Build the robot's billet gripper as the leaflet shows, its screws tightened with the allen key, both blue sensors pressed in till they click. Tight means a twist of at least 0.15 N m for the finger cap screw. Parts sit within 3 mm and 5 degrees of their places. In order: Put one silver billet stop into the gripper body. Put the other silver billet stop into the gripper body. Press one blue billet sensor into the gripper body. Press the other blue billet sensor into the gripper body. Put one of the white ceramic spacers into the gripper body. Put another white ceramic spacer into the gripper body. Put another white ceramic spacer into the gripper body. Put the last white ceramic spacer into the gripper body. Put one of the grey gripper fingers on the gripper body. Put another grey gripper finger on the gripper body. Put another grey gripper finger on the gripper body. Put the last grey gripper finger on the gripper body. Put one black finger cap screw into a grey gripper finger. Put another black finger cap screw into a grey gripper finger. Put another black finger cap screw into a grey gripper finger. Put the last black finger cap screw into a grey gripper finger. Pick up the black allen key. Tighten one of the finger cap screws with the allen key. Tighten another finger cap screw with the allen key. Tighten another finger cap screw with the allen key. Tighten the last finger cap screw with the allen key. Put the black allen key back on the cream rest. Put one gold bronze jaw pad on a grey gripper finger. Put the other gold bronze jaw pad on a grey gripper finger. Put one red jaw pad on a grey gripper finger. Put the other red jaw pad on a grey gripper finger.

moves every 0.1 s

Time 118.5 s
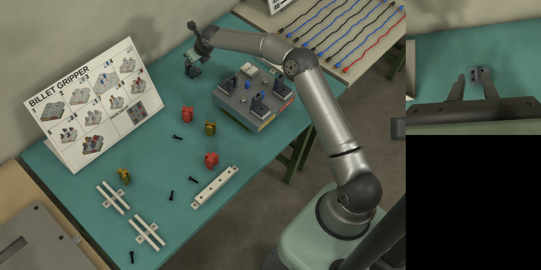C556 R495791537466587536573500569032e576712455

R497510501
R499506500
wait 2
R500500500
hold
R500501500
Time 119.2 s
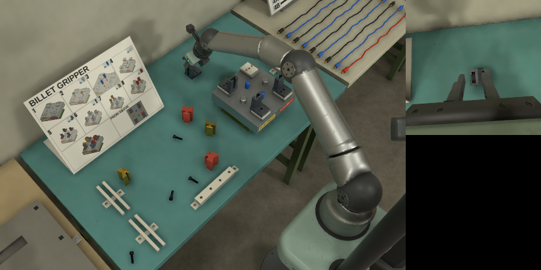C556 R494794537466587536572500569032e575714456

R500505501
R500509501
R500514501
R500516500
R500514500
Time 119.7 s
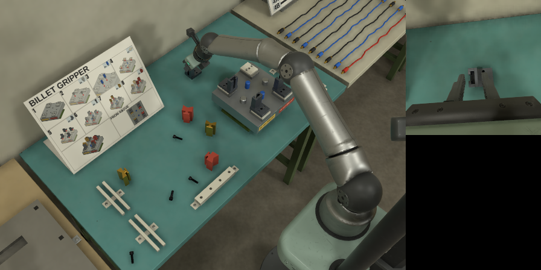C556 R494799537466587536572500569032e574717457

R500509500
R501505500
R500502500
hold
hold
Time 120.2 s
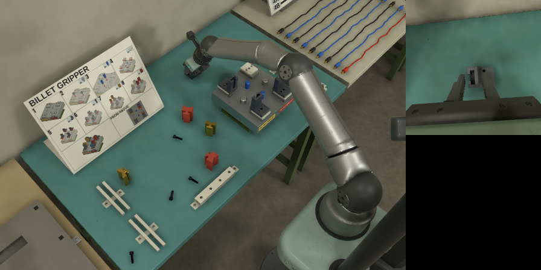C556 R494802537466587536572500569032e574718457

R500500500500500501468
hold
hold
hold
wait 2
R502492500
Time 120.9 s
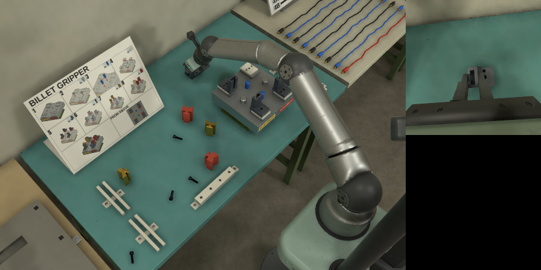C556 R494803537465586536572500569018e574718457

R505483499499499499500
R515472497500498498500
R525467494500496497500
R534467491498489492500
R536473489496481486500
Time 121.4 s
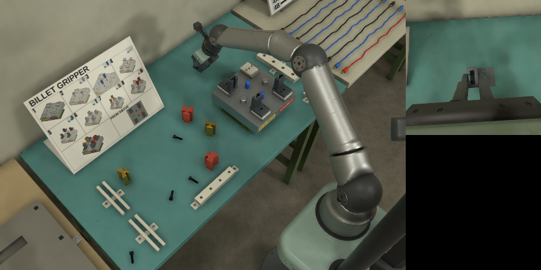C556 R505789535468589531566497575018e583707455

R531480490495475484500
R526485491494472485500
R524488492493471489500
R525488492493470492500
R525488491493469495500
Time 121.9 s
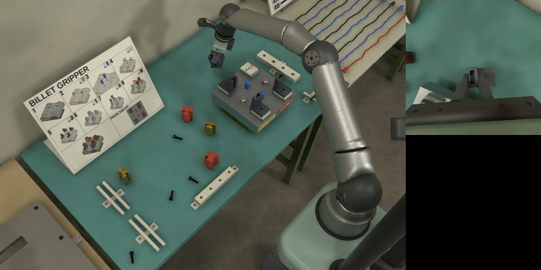C556 R520781530480598507518496598018e590708458

R524487491492468499500
R524488491492468503500e520512511
R523488491492469506500
R523489491493470510500
R523489491493471513500
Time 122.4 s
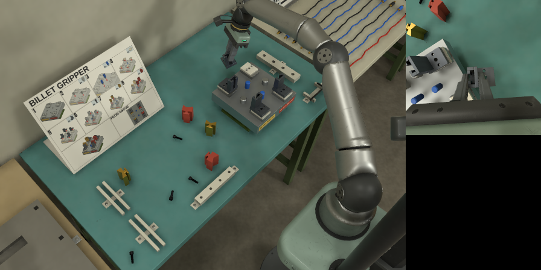C556 R531775525478596484465508593018e601713463

R529488490494473515500
R534487489496477516500
R540489488497485512500
R539494490499493506500
R527502493499497502500
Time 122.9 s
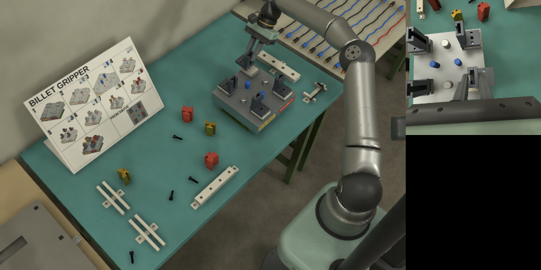C556 R551769519465587465430500571018e621712464

R515507496
R506507499
R503502499
hold
hold
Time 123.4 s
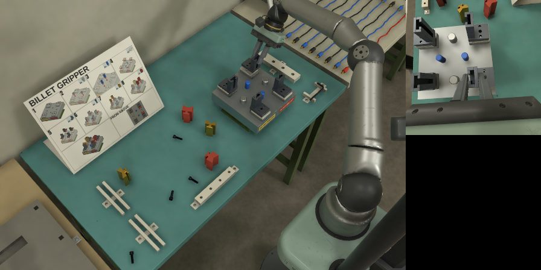C556 R556772518465587464429501570018e624712463

R500502500500501502500
R500504501
R501505501
R499505500
R500505499
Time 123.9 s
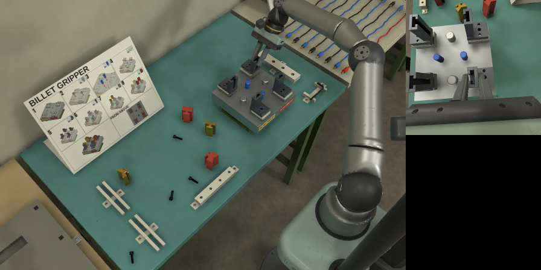C556 R556774518464586464429500571018e625713464

R500505500500500501500
hold
R500500500
hold
hold
R500501500500500500510
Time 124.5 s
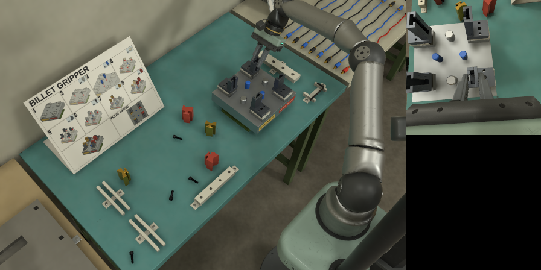C556 R556776518463586464429499571018e626713464

hold
R500501500
hold
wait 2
R500491500
R500480500
